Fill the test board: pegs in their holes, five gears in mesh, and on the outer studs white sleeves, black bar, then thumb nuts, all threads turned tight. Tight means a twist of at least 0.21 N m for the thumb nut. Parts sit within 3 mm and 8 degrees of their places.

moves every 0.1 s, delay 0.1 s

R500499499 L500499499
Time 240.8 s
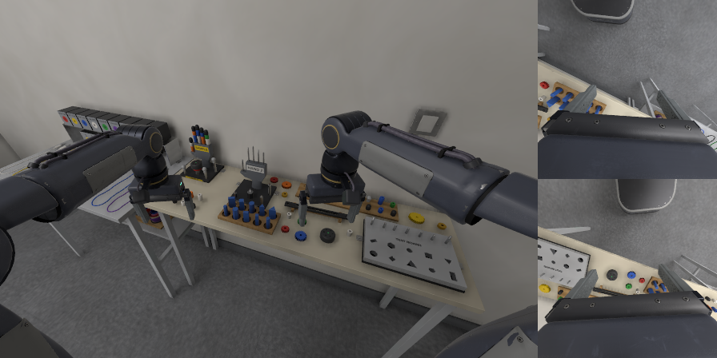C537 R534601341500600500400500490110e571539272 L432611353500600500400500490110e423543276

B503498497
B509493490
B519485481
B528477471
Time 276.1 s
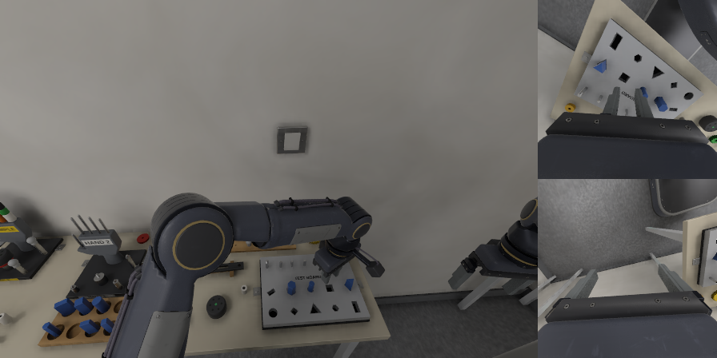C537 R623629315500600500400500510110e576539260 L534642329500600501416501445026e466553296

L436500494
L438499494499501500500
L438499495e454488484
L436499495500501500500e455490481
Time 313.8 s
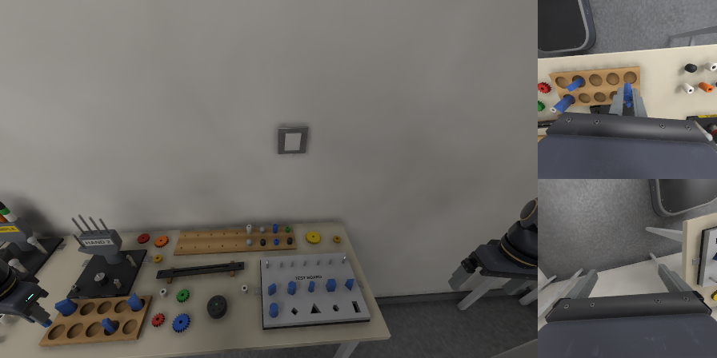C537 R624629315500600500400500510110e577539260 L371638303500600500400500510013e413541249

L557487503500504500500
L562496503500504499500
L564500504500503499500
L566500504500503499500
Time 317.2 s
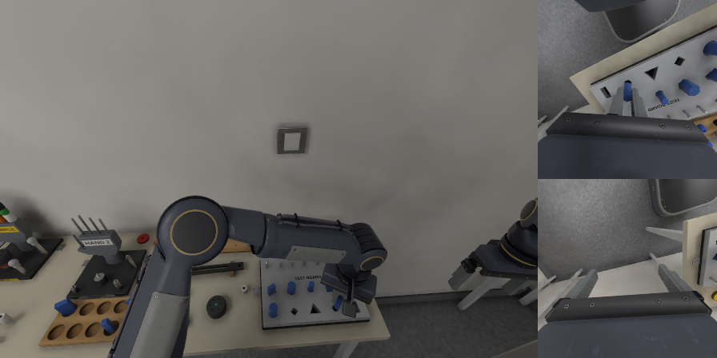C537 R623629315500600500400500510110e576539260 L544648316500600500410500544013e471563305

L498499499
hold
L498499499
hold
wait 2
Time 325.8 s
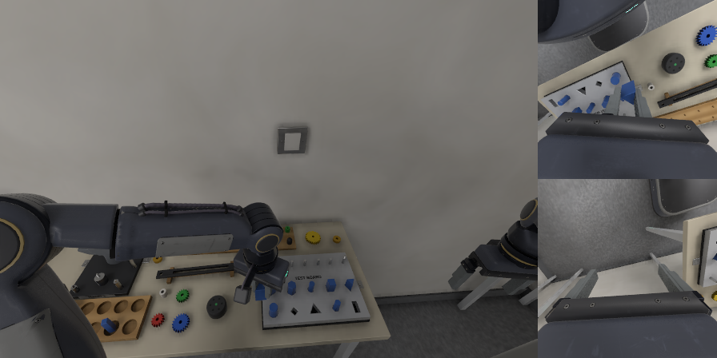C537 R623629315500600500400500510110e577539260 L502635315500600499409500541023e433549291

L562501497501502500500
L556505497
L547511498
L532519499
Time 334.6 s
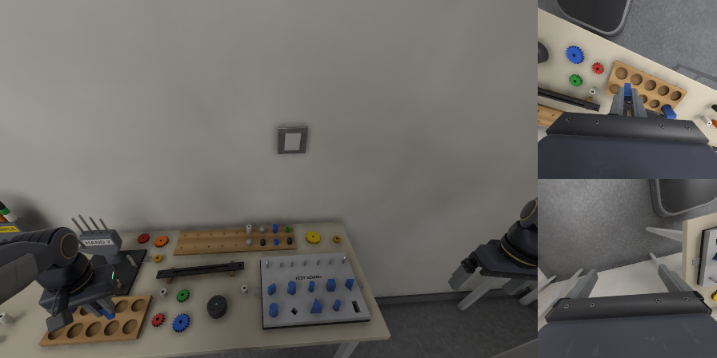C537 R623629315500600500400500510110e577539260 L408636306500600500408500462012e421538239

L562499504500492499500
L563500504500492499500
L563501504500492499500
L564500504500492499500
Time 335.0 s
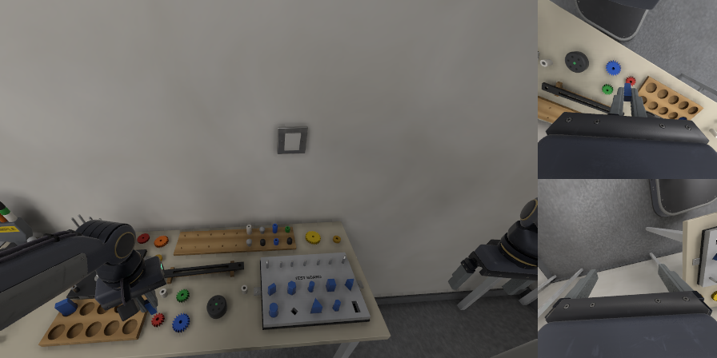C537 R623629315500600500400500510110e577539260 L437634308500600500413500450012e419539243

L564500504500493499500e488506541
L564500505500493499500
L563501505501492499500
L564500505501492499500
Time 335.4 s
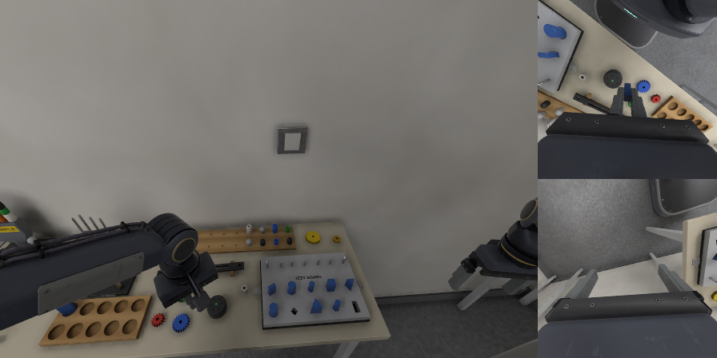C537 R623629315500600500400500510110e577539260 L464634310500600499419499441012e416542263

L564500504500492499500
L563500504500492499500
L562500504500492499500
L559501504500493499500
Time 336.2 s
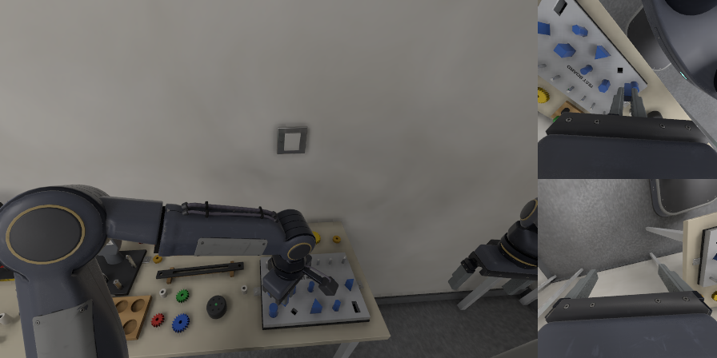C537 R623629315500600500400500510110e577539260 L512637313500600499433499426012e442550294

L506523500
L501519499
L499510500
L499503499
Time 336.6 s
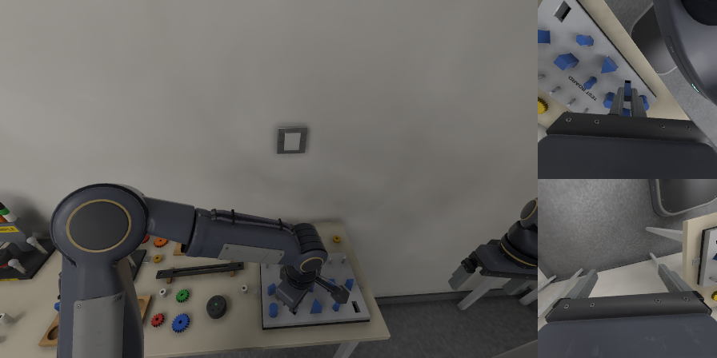C537 R623629315500600500400500510110e577539260 L516647314500600500434500425012e448553299

hold
hold
L499500499
L499502499
L499504499500499500500
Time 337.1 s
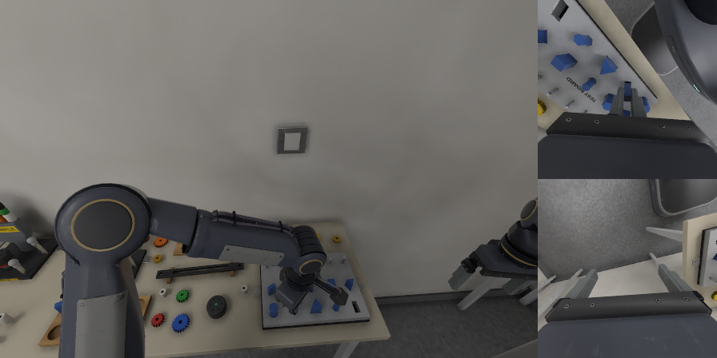C537 R623629315500600500400500510110e577539260 L516648314500600500434500425012e448553300

L499505499
L499505499
L499505499
L499505499
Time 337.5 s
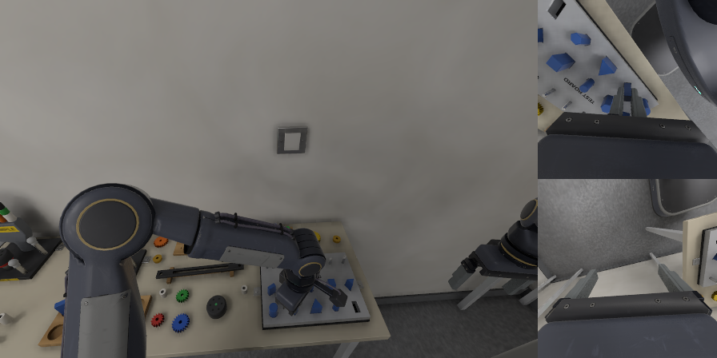C537 R623629315500600500400500510110e577539260 L516650314500600500435500424012e449554300

L499505499
L499505499
L499505499
L499505499500500500510
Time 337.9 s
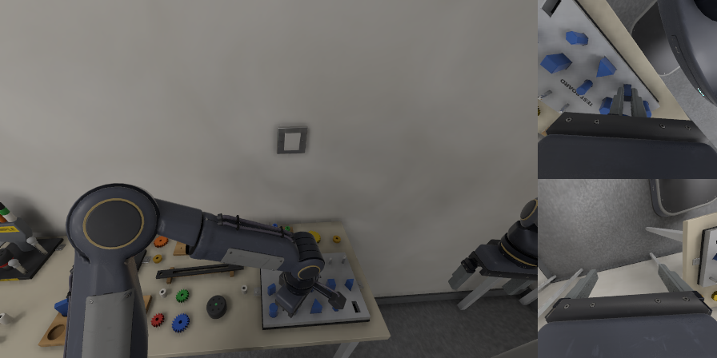C537 R623629315500600500400500510110e577539260 L516653314500600500435500424012e450555301

hold
hold
hold
hold
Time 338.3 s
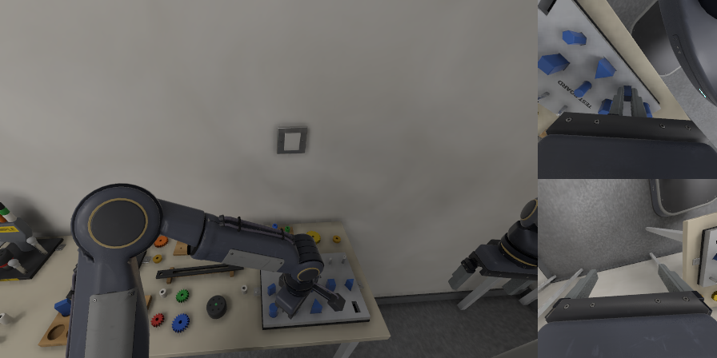C537 R623629315500600500400500510110e577539260 L516654314500600500435500424021e450555301

hold
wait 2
L498487499500501500500
L493475499500502500500
L476472500500508500500e470490487
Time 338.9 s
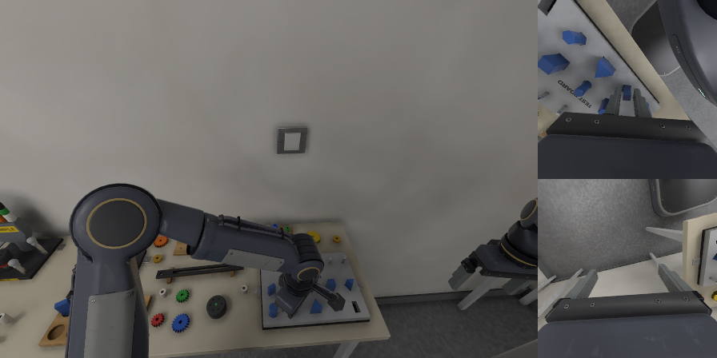C537 R623629315500600500400500510110e577539260 L516652314500600500434500425022e449554301

L457476500500514500500e456490483
L444486500500519500500e450491477
L438494500500522500500e450492472
L435498500500523500500e452494468
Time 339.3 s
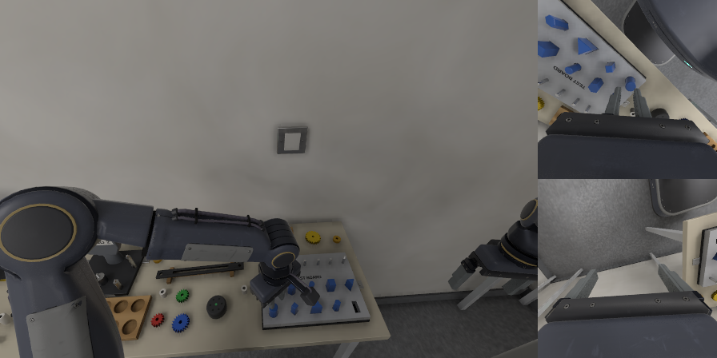C537 R623629315500600500400500510110e577539260 L497642314501600500419501441022e427549289

L434499500500523500500
L433500500500523501500
L434500500500522501500
L435500500500523501500
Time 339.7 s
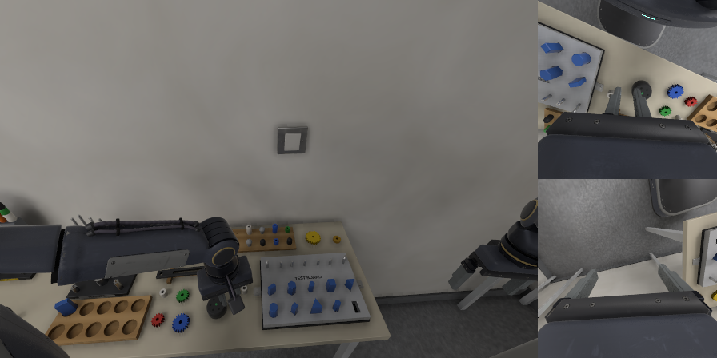C537 R624629315500600500400500510110e577539260 L469642314501600500404501471022e412546271

L433500500500524501500
L433499500500523501500
L434499500500523500500
L433499500500523500500
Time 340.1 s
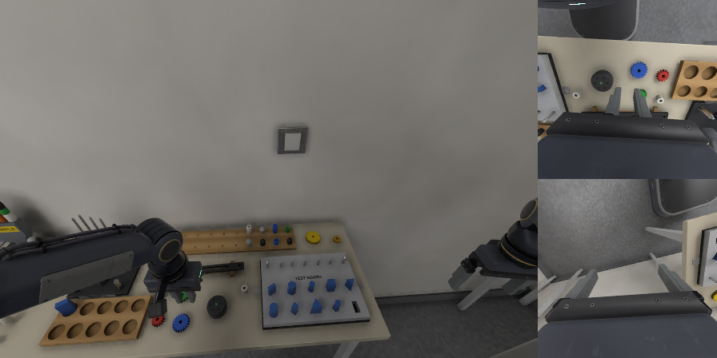C537 R623629315500600500400500510110e577539260 L445642315500600500400500501022e410543257

L434500500500523501500
L433500501500524501500
L432500501500524501500
L433499501500524501500e488506500
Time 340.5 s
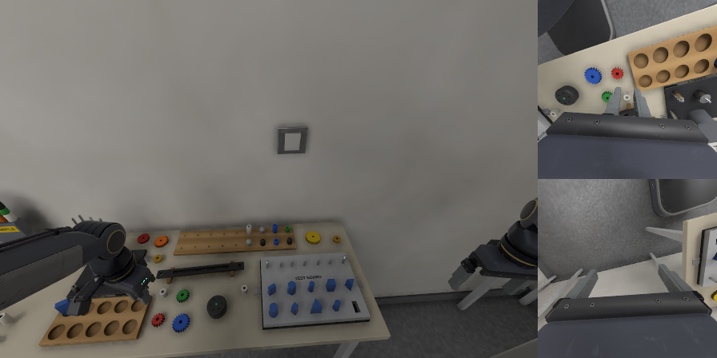C537 R623629315500600500400500510110e577539260 L416642315501600500406501534022e412542249

L434500500500523501500
L434500500500523501500
L435500501500523500500
L440502501500522500500
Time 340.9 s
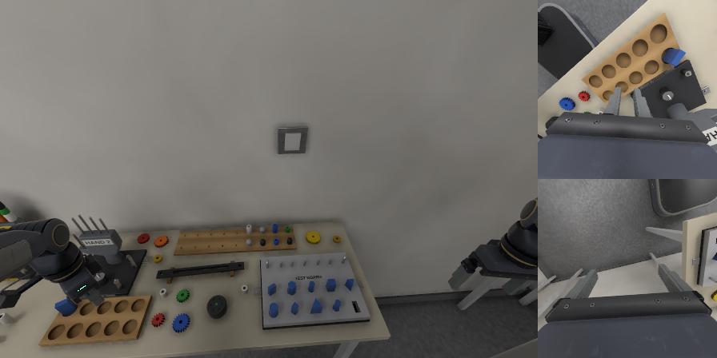C537 R624629315500600500400500510110e577539260 L385642315500600499425501567022e403547250

L448505500501518501500
L464508500501513501500
L479510500500508501500
L491507500
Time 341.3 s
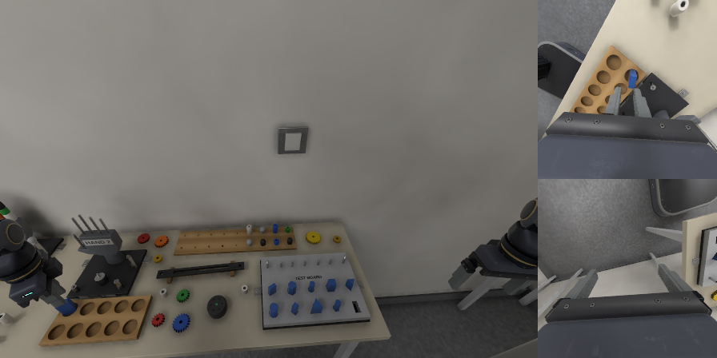C537 R624629315500600500400500510110e577539260 L366645315500600500443500582022e396552252

hold
hold
hold
hold
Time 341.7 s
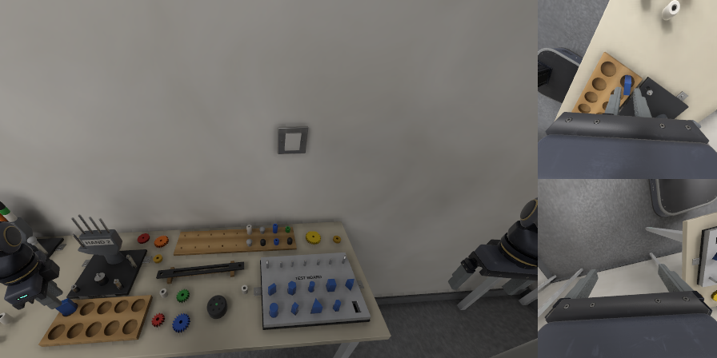C537 R624629315500600500400500510110e577539260 L364646315500600499444500583022e395553253

hold
hold
L501500499
hold
L501499499
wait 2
L500505500500503500500
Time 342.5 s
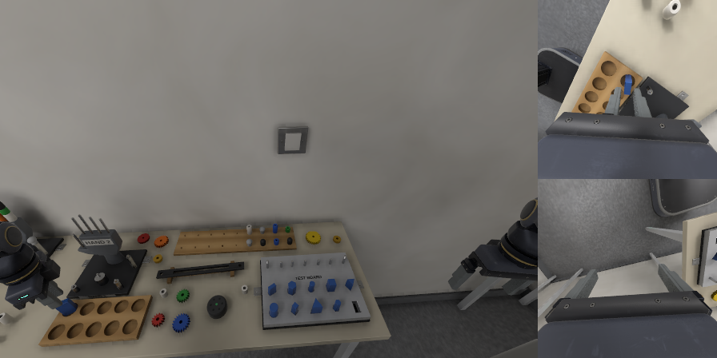C537 R624629315500600500400500510110e577539260 L365646315500600500444500583022e395552253

L500511500501505499500e492506499
L501515499e491507500
L500514498500501500500e493506501
L500513500
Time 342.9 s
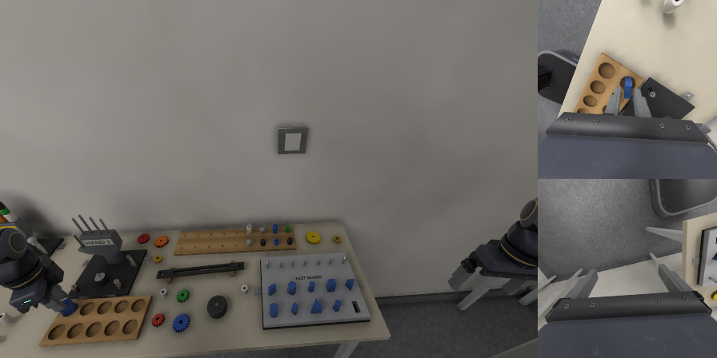C537 R624629315500600500400500510110e577539260 L365651315501600500448500585022e393554253

L500511500500500500478
L500506499
hold
L501499499
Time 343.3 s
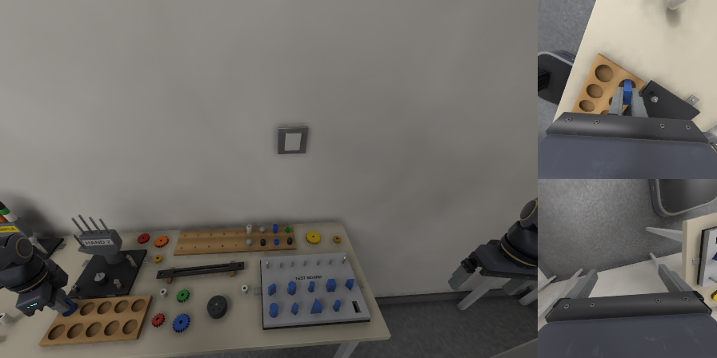C537 R624629315500600500400500510110e577539260 L365655315500600500448500585012e391556254

L501497499
L500487499
L500474499
L503463500
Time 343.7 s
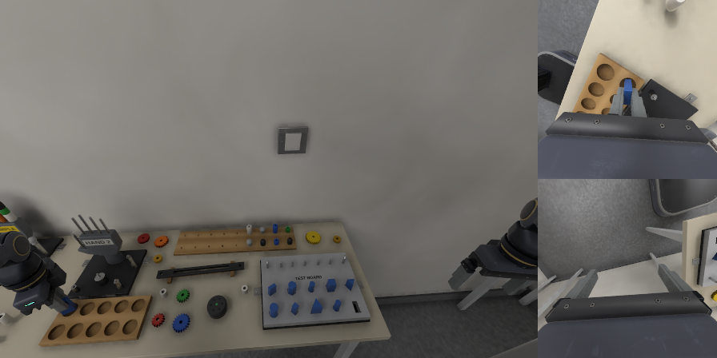C537 R624629315500600500400500510110e577539260 L365651315500600500448500585012e392555253

L510459499500499500500
L527466499500496500500
L544477500500493500500
L556487500500491500500
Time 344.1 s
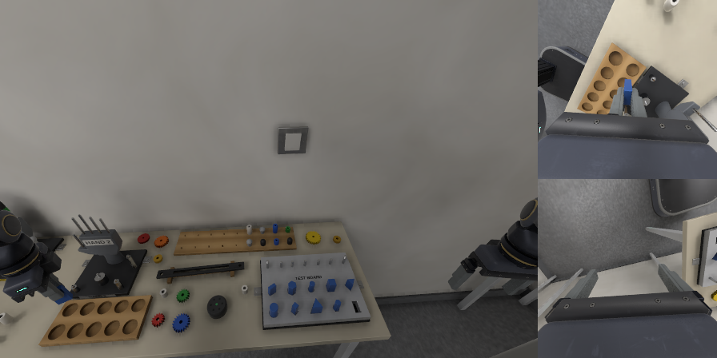C537 R624629315500600500400500510110e577539260 L375636316500600500443500582012e404547249

L563494500500490500500
L566499499500489499500
L565500499500489499500
L566500499500489499500
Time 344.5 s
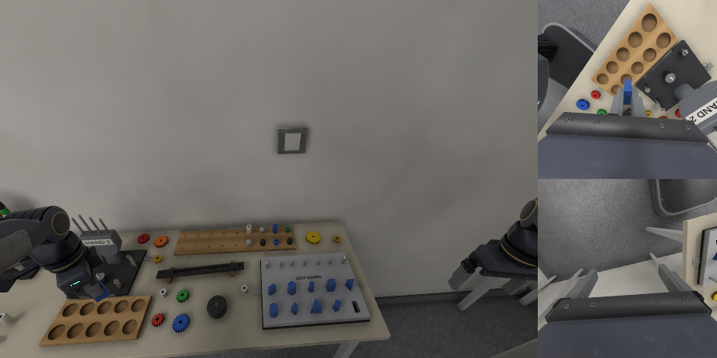C537 R623629315500600500400500510110e577539260 L403635316500600500431500573012e413541246

L565500500500490500500
L564500500500490500500
L566499500500489499500
L565499500500489499500e486508519
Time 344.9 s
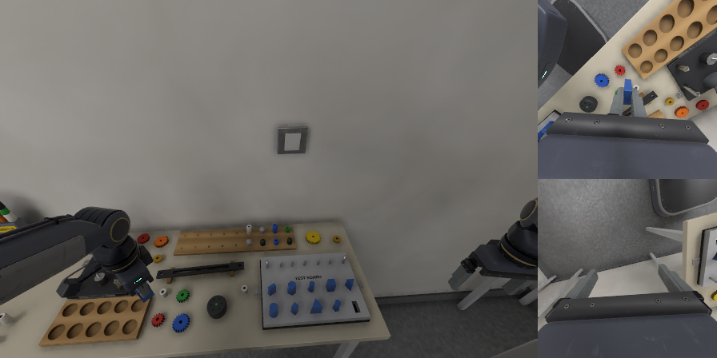C537 R623629315500600500400500510110e577539260 L427635316499600500422499563012e414541247

L565500500500489499500e482511530
L566500500500489499500
L565499500500489499500
L565499500500489499500
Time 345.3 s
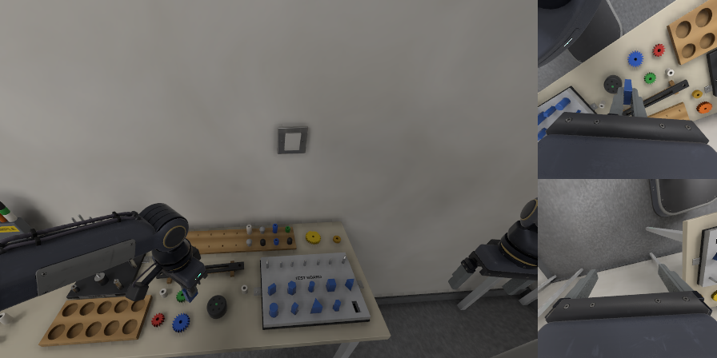C537 R623629315500600500400500510110e577539260 L455634316499600500413499550012e409545259

L565500500501489499500
L566500500500489499500
L565499500500489499500e534511550
L565499500500489499500e541511545
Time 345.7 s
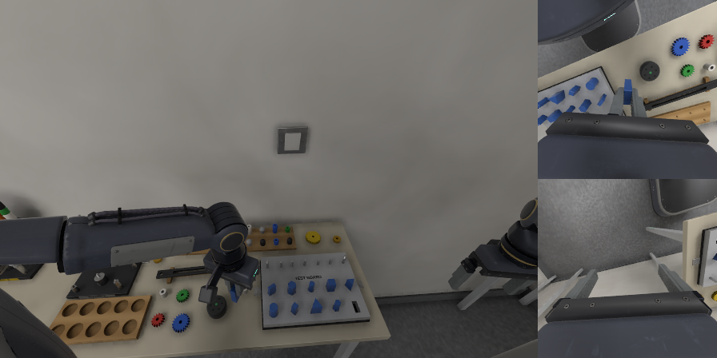C537 R623629315500600500400500510110e577539260 L486634316499600500406500533012e419550286

L565499500501489499500e548510538
L564499499501490500500
L564499499500490499500
L566499500500489499500
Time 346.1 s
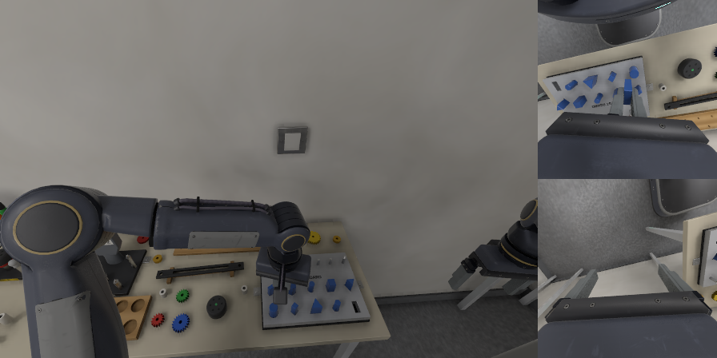C537 R623629315500600500400500510110e577539260 L511635316499600500402499520012e435553298

L564499500501489499500e557514514
L563499500501489499500
L562501500500490499500
L557505500500491499500
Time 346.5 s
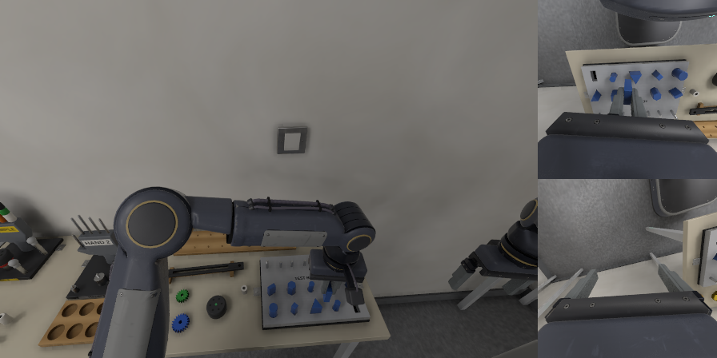C537 R623629315500600500400500510110e576539260 L542635317499600500400499503012e467561304

L548510500501492499500
L533517500501494499500
L520524500500496499500e521518504
L508524501e510515507
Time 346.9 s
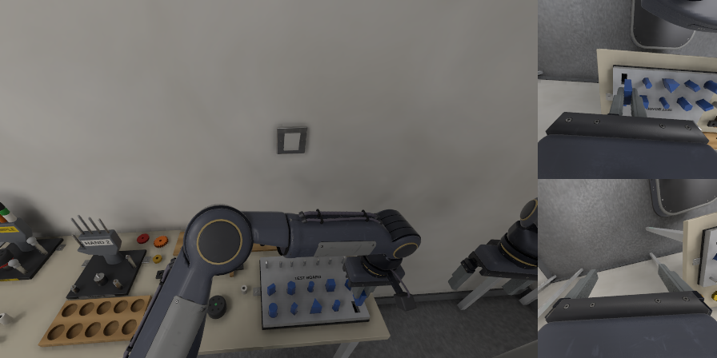C537 R623629315500600500400500510110e576539260 L557641317499600500400499494012e480566303

L501518501
L499510500
hold
hold
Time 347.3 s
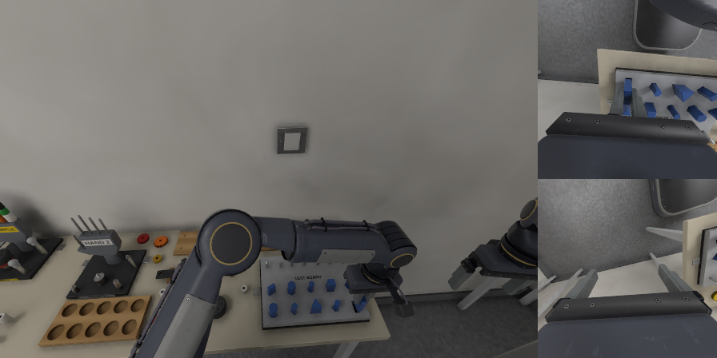C537 R623629315500600500400500510110e576539260 L558648317500600500400500493012e483571306

hold
hold
hold
L498498499
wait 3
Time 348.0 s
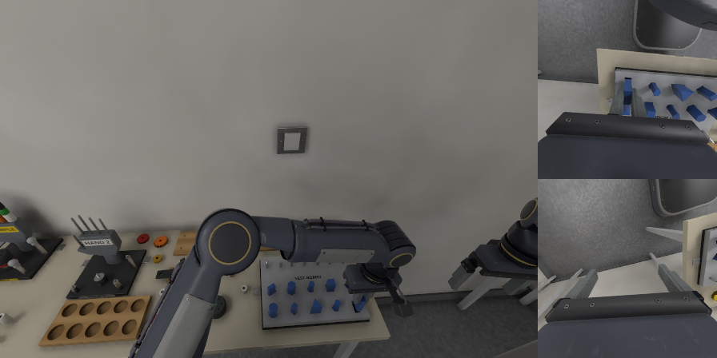C537 R623629315500600500400500510110e576539260 L558648317500600500400500493012e483571306

L499500499
L499502499
L499504499500499500500
L499504499
L499504499
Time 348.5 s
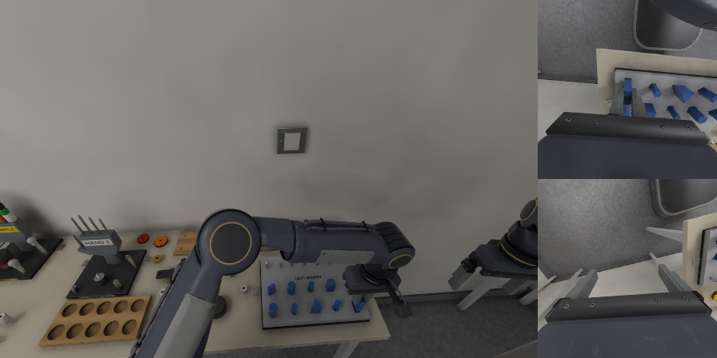C537 R623629315500600500400500510110e576539260 L558649317500600500400500492012e483571306

L499504499
L499505499
L499505499
L499505499
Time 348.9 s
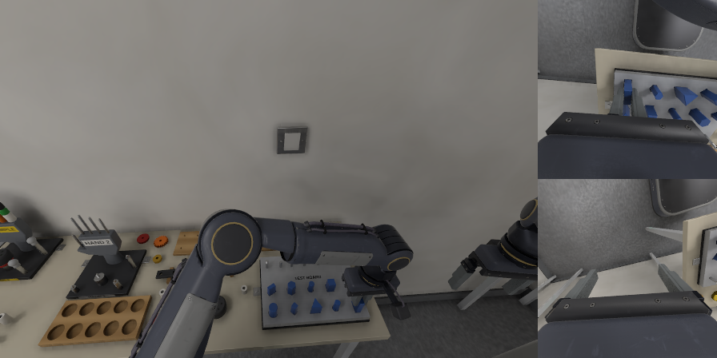C537 R623629315500600500400500510110e576539260 L558651317500600500400500492012e483572306

L499504499
L499504499
L499504499
L499503499501500500510
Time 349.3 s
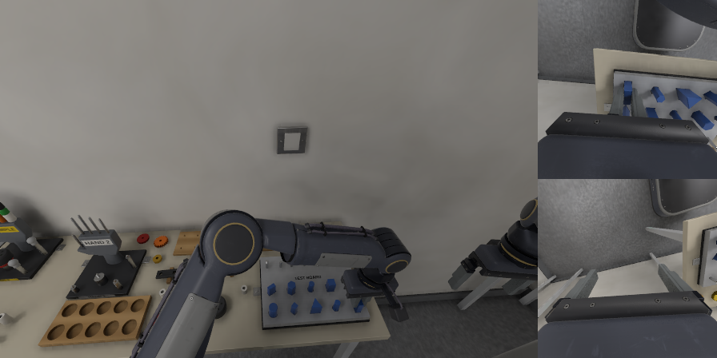C537 R623629315500600500400500510110e576539260 L558654317500600500400500492012e483572306

L499501499
L499499499500500500500
hold
hold
